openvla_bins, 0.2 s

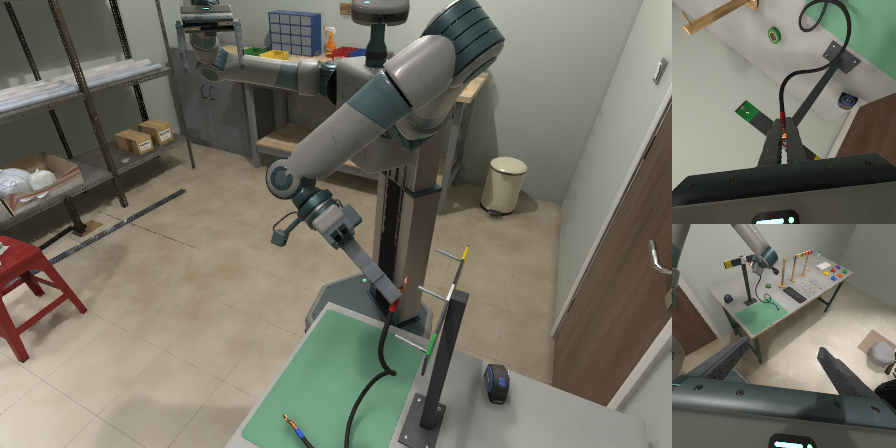R -314 -409 1015, 18 96 -22, -97 14 -20, 128. L 91 114 644, 65 75 -14, 7 12 99, 8. Camera 815, 1 -82 -57

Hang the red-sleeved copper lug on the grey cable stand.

128 128 128 128 128 128 255 134 130 126 128 128 128 0
